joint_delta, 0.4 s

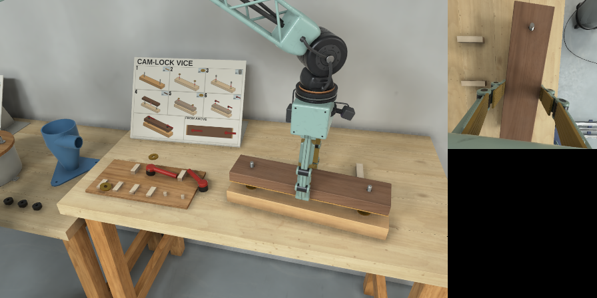R joints -23 66 60 0 54 -149, 969 403 921, 1 0 -100, -12 -99 0, 89. Torso joints 242. Camera 975 -331 1490, -25 80 -55, 96 27 -4

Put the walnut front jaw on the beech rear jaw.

R500502501501498499515
